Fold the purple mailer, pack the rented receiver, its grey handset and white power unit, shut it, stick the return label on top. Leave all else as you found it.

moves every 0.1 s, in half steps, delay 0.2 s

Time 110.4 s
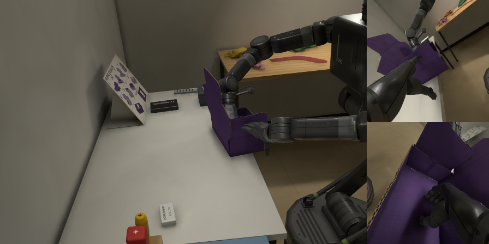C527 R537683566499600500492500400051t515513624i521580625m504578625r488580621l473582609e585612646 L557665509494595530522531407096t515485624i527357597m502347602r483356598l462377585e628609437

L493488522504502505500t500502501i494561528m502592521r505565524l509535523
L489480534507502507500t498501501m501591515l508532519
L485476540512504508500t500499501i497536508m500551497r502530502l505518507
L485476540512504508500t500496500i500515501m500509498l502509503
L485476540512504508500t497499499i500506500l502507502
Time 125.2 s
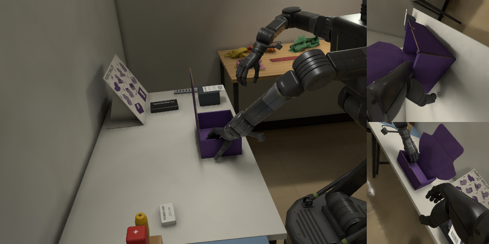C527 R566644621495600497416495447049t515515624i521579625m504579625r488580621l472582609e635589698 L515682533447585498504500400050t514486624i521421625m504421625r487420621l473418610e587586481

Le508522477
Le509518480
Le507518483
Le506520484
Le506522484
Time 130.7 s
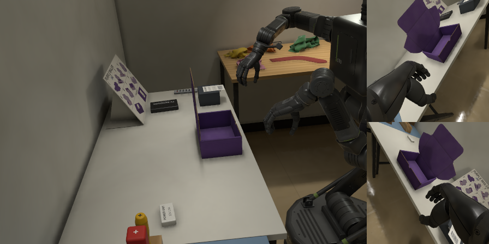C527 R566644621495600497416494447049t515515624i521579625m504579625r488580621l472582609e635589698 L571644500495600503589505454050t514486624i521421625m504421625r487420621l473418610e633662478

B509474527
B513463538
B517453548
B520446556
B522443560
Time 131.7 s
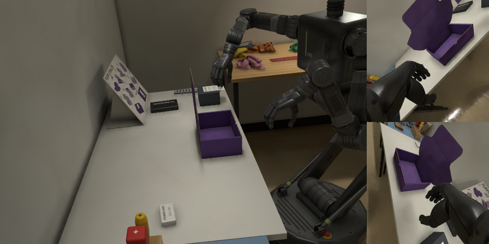C527 R532644627496600496436494424049t515515624i521579625m504579625r488580621l472582609e570589722 L573643514495600501598505483050t514486624i521421625m504421625r487420621l473418610e639661513

B511470531
B507482519
hold
hold
hold
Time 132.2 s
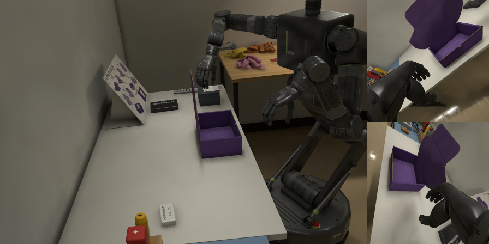C527 R518644626497600495445495417049t515515624i521579625m504579625r488580621l472582609e549589725 L572643519495600500600505494050t514486624i521421625m504421625r487420621l473418610e638661524

hold
hold
hold
hold
hold
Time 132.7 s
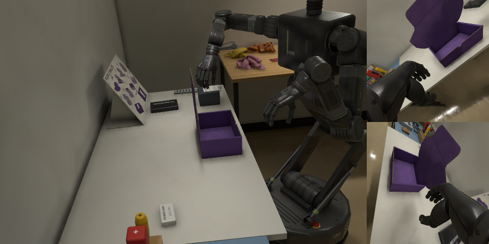C527 R519644626497600496445494416049t515515624i521579625m504579625r488580621l472582609e550589725 L573643518495600500600505494050t514486624i521421625m504421625r487420621l473418610e638661524

hold
Rt500499500i500501500
Rt500491501i500511499m500505500r500501500
Rt497473498i500529494m500521498r499512499l500506499
Rt500458489i500540488m500533493r499529495l499515496
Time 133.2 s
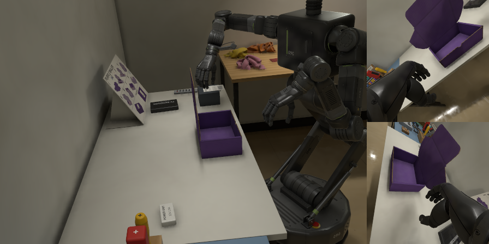C527 R519644626497600496445494417050t515515624i521580625m504579625r488580621l472582609e550589725 L573643518495600500600505494050t514486624i521421625m504421625r487420621l473418610e638661524

Rt499461484i500536485m500540487r500540489l498532484
Rt499474485i500523488m500533485r501536486l497534479
Rt500488490i500512492r501523488l498527479
Rt501495494r500511493
Rt500498498r500505496l500505494
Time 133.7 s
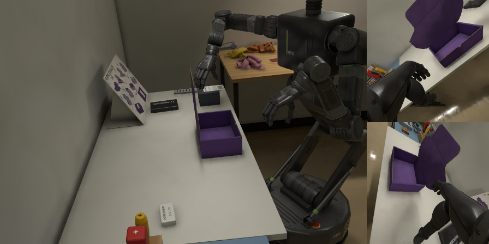C527 R518644626497600496445494417096t514468612i521625611m504622614r487619612l470612597e550589725 L573643518495600500600505494050t514486624i521421625m504421625r487420621l473418610e638661524

R491502506502496501500t501503502i500495504m500495504r500496504l502495505
R460514524502488504500t501510508i500489509m500489509r500489509l503490511
R430528542503478507500t501512509i500487510m500487510r500488510l502490510
R414534553504474508500t500510508i500490508m500492506r500494504l501496504
R411534553504472508500t500507505m500494504r500495503l500497503
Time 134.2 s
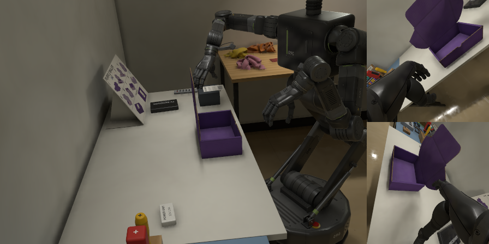C527 R516645628496600496448495415096t515467609i521625611m504626612r488626609l471620590e550589726 L573643518495600500600505494050t514486624i521421625m504421625r487420621l473418610e638661524

R411534553504472508500t500502502i500498501m500499500
R412534552503472509500t500492494i500499500m500499500r500500501l500499500
R414534553505470511500t500497498m500499501r500499501l500499501
R414532553505470511500t500501500
R413532554506472509500t500503501
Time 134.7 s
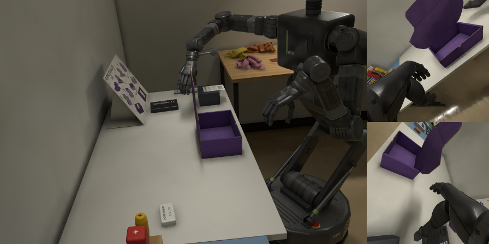C527 R492654642490599498471495404096t515473615i521615619m504617619r488617616l472613596e549592725 L572643518495600500600505494050t514486624i521421625m504421625r487420621l473418610e638661524

R414534553504472508500t500504502e464508461
R412534552503472509500t500508504i500496502m500497501
R412532552505472511500t501500500i499500500m501500500
R414532553505472511500t501500500i500501500m500501499
R423528547506474509500t500498499i500502499m500501499
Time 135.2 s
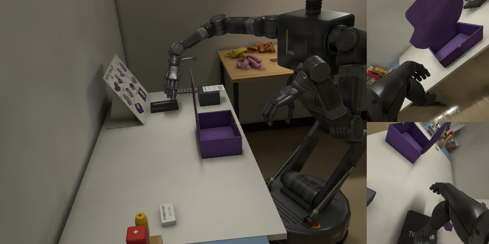C527 R470663655484599498495497400096t515480619i521613619m504614621r488616616l472613596e540596714 L572643519495600500600505494050t514486624i521421625m504421625r487420621l473418610e638661524

R453518531t501500500
R482504512502494504500t499500500
hold
Rt499500500
hold
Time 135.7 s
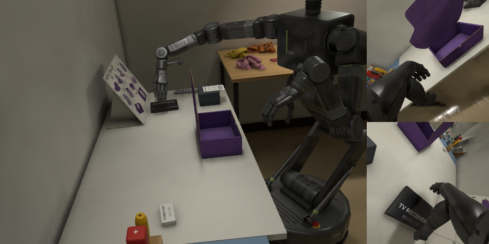C527 R457668663480598498510500400096t516479618i521615619m504615620r488616616l472613596e533600704 L572644518495600500600505494050t514486624i521421625m504421625r487420621l473418610e638661524

hold
R501498498
R499498497
hold
hold
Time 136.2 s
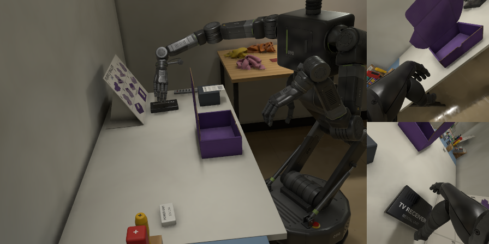C527 R457668663479598498510500400096t515479618i521615619m504615620r488616616l472613596e533600704 L572643518495600500600505494050t514486624i521421625m504421625r487420621l473418610e638661524

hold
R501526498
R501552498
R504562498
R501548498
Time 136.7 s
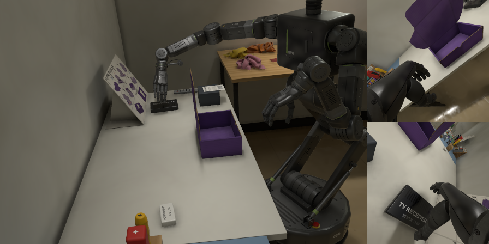C527 R457673663479598498510500400096t515479618i521615619m504615620r488616616l472613596e533603702 L572643518495600500600505494050t514486624i521421625m504421625r487420621l473418610e638661524

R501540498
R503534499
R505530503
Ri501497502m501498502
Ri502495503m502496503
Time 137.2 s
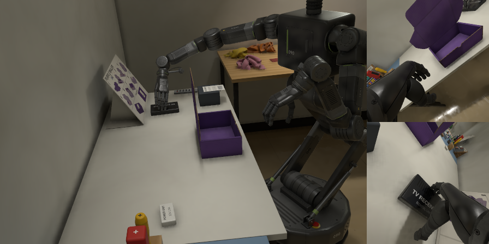C527 R457680663478597495509496400096t515479618i519618617m502618618r488616616l472613596e532609699 L573643519494600500600506494050t514486624i521421625m504421625r487420621l473418610e638661524

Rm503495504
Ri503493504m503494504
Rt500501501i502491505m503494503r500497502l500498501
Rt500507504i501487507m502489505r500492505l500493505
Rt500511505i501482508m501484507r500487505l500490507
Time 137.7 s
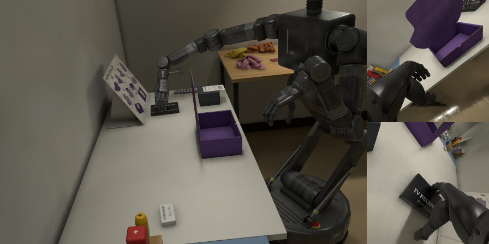C527 R457681662478597493509495401096t515479618i520619617m503620618r488616617l472612597e532609699 L573643518495600500600505494050t514486624i521421625m504421625r487420621l473418610e638661524

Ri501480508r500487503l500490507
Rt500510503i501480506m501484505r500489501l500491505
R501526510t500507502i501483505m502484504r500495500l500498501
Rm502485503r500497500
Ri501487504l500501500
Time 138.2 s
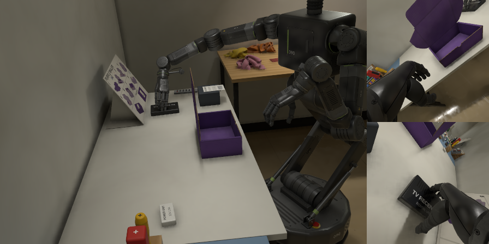C527 R457680661478597492510494401096t515491623i520613621m502614622r488599622l472599605e532609699 L573643518494600500600506494050t514486624i521421625m504421625r487420621l473418610e638661524

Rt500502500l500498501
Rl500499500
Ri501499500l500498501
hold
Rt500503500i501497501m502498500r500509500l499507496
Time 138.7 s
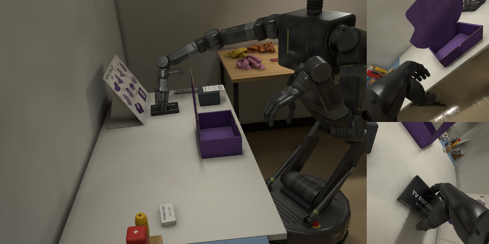C527 R457680661479597492510494401096t515496624i520612621m502613622r488598621l473597606e532609699 L573643518494600500600506494050t514486624i521421625m504421625r487420621l473418610e638661524

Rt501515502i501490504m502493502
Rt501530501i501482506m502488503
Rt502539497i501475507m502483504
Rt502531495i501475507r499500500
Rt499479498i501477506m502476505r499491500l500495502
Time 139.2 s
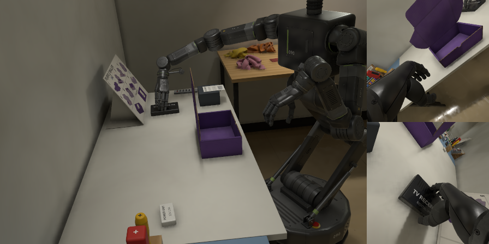C527 R457680661478597492510494401084t516516626i520615619m502616621r488606622l473601604e532609699 L573643518494600500600506494050t514486624i521421625m504421625r487420621l473418610e638661524

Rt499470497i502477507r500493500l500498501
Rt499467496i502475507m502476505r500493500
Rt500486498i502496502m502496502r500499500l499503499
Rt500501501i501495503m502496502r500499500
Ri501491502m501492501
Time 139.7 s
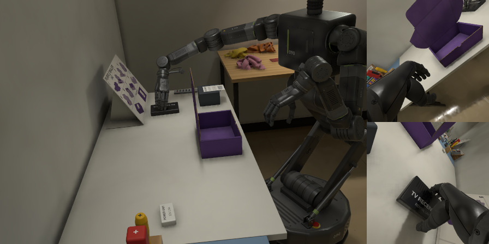C527 R457679660478597491510493401096t515491623i520606623m503605624r487599622l473596606e532609699 L573643518494600500600506494050t514486624i521421625m504421625r487420621l473418610e638661524

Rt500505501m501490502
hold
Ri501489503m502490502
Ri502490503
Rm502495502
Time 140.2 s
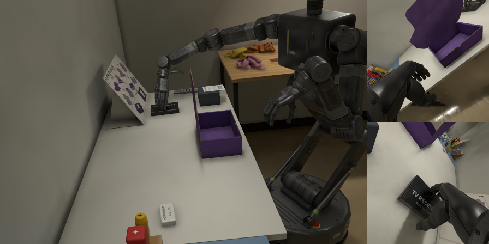C527 R457680661478597491510493401096t515496624i519609622m502609623r487598622l472598606e532609699 L573643518494600500600506494050t514486624i521421625m504421625r487420621l473418610e638661524

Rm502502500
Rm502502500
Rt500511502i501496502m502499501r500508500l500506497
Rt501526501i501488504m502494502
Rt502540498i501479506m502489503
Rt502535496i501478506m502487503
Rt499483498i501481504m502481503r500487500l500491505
